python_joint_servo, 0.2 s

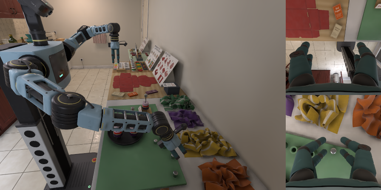R joints 74 44 -89 49 -85 46 -103, 682 -381 922, 48 13 -87, 25 -97 0, 34, tips 19 -25 131, 19 25 131, -19 26 131, -19 -25 131. L joints 143 68 -124 114 113 -98 131, 402 304 1170, 0 0 -100, 0 -100 0, 112, tips 19 66 131, 19 -66 131, -19 -66 131, -19 66 131. Torso joints 761. Base. Camera 455 -787 1444, 13 87 -48, 99 -14 2
right.servo_j([1.299, 0.774, -1.552, 0.859, -1.489, 0.799, -1.795])
right.gripper.move(0.034)
right.move_thumb(0.019, -0.025, 0.131)
right.move_index(0.019, 0.025, 0.131)
right.move_middle(-0.019, 0.026, 0.131)
right.move_ring(-0.019, -0.025, 0.131)
left.servo_j([2.501, 1.194, -2.167, 1.986, 1.969, -1.708, 2.292])
left.gripper.move(0.112)
left.move_thumb(0.019, 0.066, 0.131)
left.move_index(0.019, -0.066, 0.131)
left.move_middle(-0.019, -0.066, 0.131)
left.move_ring(-0.019, 0.066, 0.131)
torso.move(0.761)
base.move(0.000, 0.000, 0.000)

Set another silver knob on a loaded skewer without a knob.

right.servo_j([1.262, 0.740, -1.542, 0.800, -1.471, 0.771, -1.835])
right.gripper.move(0.024)
right.move_thumb(0.019, -0.021, 0.131)
right.move_index(0.019, 0.020, 0.130)
right.move_middle(-0.019, 0.020, 0.131)
right.move_ring(-0.019, -0.020, 0.131)
